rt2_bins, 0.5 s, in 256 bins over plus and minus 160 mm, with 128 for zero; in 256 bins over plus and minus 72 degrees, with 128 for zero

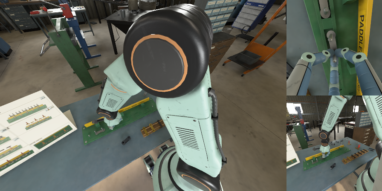R 344 223 43, 18 6 -98, 78 -62 10, 2, tips 0 -8 146, 8 5 146, -8 5 146. Base. Head -28 52. Camera 40 175 643, 54 -29 -79, -47 -88 0

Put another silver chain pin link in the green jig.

0 127 128 122 128 127 135 255 128 128 128 129 128 128 127 129 128 128 128 128 128 128
